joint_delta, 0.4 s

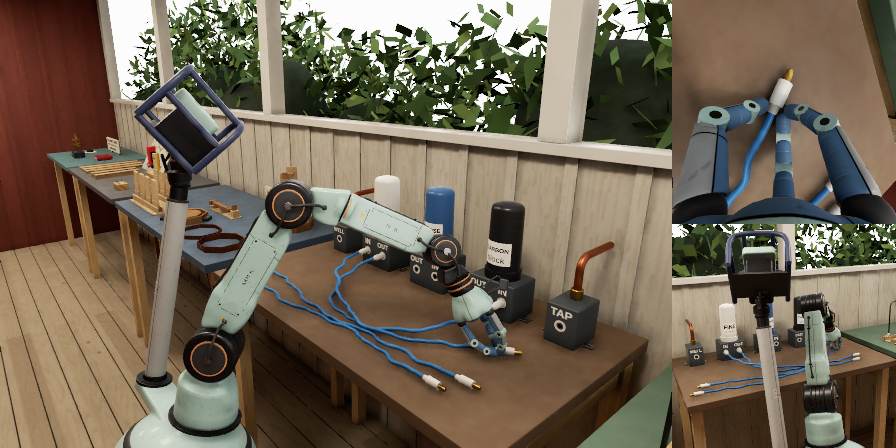R joints 38 12 92 -10 37 117, 469 -404 17, 23 -47 -85, -84 -54 7, 12, tips 0 -28 147, 8 4 148, -5 2 147. Torso joints 24. Base. Camera -387 -959 607, 58 76 -29, 79 -61 -2

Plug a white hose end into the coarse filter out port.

R497503502495498506488t500507500i496498498m502500499 B500500500
